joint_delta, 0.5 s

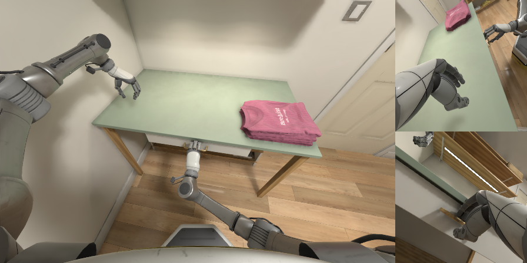R joints 10 3 -54 72 -96 -68 110, 568 19 686, 86 -15 -48, 47 -8 88, 34, tips 14 25 134, 25 77 135, 6 73 134, -11 77 131. L joints 73 54 -59 59 107 -81 -60, 751 363 903, -4 17 -99, -20 96 17, 36, tips 14 -25 134, 24 -77 135, 6 -76 135, -12 -77 131. Torso joints 633. Base. Head 0 49. Camera 131 2 1329, 66 0 -75, 0 -100 0

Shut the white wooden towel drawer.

R508502492477477481528506t500500500i501502501m500510503r500500500 L500501500502500501501499t500499500i500501500r500500500 B500500500 E499500
